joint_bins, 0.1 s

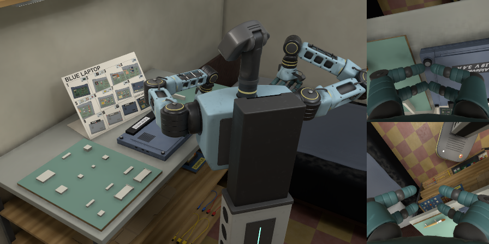R joints 105 84 -74 137 114 -109 -48, 301 -286 1036, 0 0 -100, -25 97 0, 34, tips 19 -25 110, 19 25 109, -19 25 109, -19 -25 110. L joints 84 11 -91 77 73 -89 13, 530 18 859, 16 12 -98, -59 81 0, 7, tips 19 11 109, 19 -12 108, -19 -7 108, -19 8 108. Torso joints 635. Base. Camera -900 434 1740, 82 -19 -53, -23 -97 0

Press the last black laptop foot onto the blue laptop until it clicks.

128 128 128 128 128 128 128 78 128 128 128 128 128 128 128 128 128 128 128 128 134 128 130 127 133 124 127 72 128 135 131 128 121 131 128 120 131 128 137 131 128 128 128 128
